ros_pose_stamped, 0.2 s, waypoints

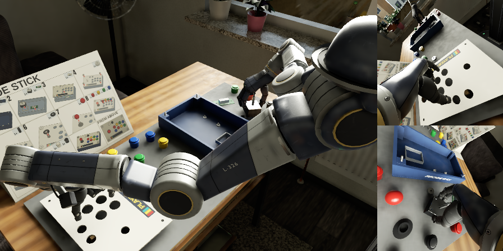R 452 -257 40, 0 0 -100, 60 80 0, 44, tips 15 17 124, 23 76 126, 6 76 125, -10 40 60, -21 40 54. L 462 422 74, 0 0 -100, -1 100 0, 55, tips 15 1 125, 15 -95 126, 6 -43 74, -10 -40 66, -22 -39 60. Base. Camera -35 630 715, 53 -58 -62, -73 -68 2
right_pose: {position: {x: 0.4517, y: -0.2567, z: 0.0404}, orientation: {x: 0.316, y: 0.949, z: -0.001, w: 0.002}}
right_gripper: {position: 0.0440}
right_thumb: {thumb_x: 0.0150, thumb_y: 0.0168, thumb_z: 0.1244}
right_index: {index_x: 0.0235, index_y: 0.0758, index_z: 0.1256}
right_middle: {middle_x: 0.0057, middle_y: 0.0758, middle_z: 0.1253}
right_ring: {ring_x: -0.0098, ring_y: 0.0399, ring_z: 0.0599}
right_little: {little_x: -0.0213, little_y: 0.0400, little_z: 0.0540}
left_pose: {position: {x: 0.4618, y: 0.4220, z: 0.0736}, orientation: {x: -0.005, y: 1.000, z: 0.001, w: 0.002}}
left_gripper: {position: 0.0553}
left_thumb: {thumb_x: 0.0148, thumb_y: 0.0014, thumb_z: 0.1246}
left_index: {index_x: 0.0153, index_y: -0.0945, index_z: 0.1256}
left_middle: {middle_x: 0.0062, middle_y: -0.0434, middle_z: 0.0743}
left_ring: {ring_x: -0.0100, ring_y: -0.0402, ring_z: 0.0665}
left_little: {little_x: -0.0215, little_y: -0.0390, little_z: 0.0598}
base: {forward: 0.0000, left: 0.0000, turn_left: 0.000}

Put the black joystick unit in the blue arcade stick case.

right_pose: {position: {x: 0.4520, y: -0.2570, z: 0.0472}, orientation: {x: 0.317, y: 0.949, z: -0.001, w: 0.002}}
right_gripper: {position: 0.0294}
right_thumb: {thumb_x: 0.0178, thumb_y: 0.0482, thumb_z: 0.1161}
right_index: {index_x: 0.0225, index_y: 0.0598, index_z: 0.1216}
right_middle: {middle_x: 0.0054, middle_y: 0.0600, middle_z: 0.1209}
right_ring: {ring_x: -0.0098, ring_y: 0.0409, ring_z: 0.0569}
right_little: {little_x: -0.0213, little_y: 0.0410, little_z: 0.0520}
left_pose: {position: {x: 0.4620, y: 0.4216, z: 0.0739}, orientation: {x: -0.005, y: 1.000, z: 0.001, w: 0.002}}
left_gripper: {position: 0.0550}
left_thumb: {thumb_x: 0.0156, thumb_y: 0.0017, thumb_z: 0.1242}
left_index: {index_x: 0.0153, index_y: -0.0947, index_z: 0.1256}
left_middle: {middle_x: 0.0062, middle_y: -0.0432, middle_z: 0.0749}
left_ring: {ring_x: -0.0101, ring_y: -0.0400, ring_z: 0.0667}
left_little: {little_x: -0.0211, little_y: -0.0390, little_z: 0.0602}
base: {forward: -0.0001, left: 0.0000, turn_left: 0.000}
